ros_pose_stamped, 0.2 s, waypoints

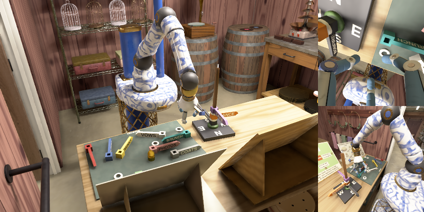R 433 87 110, -38 19 -91, -29 -95 -8, 58, tips 0 -34 147, 30 17 146, -37 21 147. Base. Camera 1335 -412 731, -82 32 -48, 38 92 -4
pose: {position: {x: 0.4329, y: 0.0871, z: 0.1103}, orientation: {x: -0.967, y: 0.134, z: 0.205, w: 0.068}}
gripper: {position: 0.0581}
thumb: {thumb_x: 0.0000, thumb_y: -0.0340, thumb_z: 0.1470}
index: {index_x: 0.0297, index_y: 0.0169, index_z: 0.1464}
middle: {middle_x: -0.0374, middle_y: 0.0213, middle_z: 0.1467}
base: {forward: 0.0000, left: 0.0000, turn_left: 0.000}

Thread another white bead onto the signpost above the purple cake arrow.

pose: {position: {x: 0.4030, y: 0.0516, z: 0.0795}, orientation: {x: -0.953, y: 0.173, z: 0.235, w: 0.078}}
gripper: {position: 0.0553}
thumb: {thumb_x: 0.0000, thumb_y: -0.0343, thumb_z: 0.1472}
index: {index_x: 0.0302, index_y: 0.0176, index_z: 0.1469}
middle: {middle_x: -0.0334, middle_y: 0.0193, middle_z: 0.1467}
base: {forward: 0.0001, left: -0.0001, turn_left: 0.000}
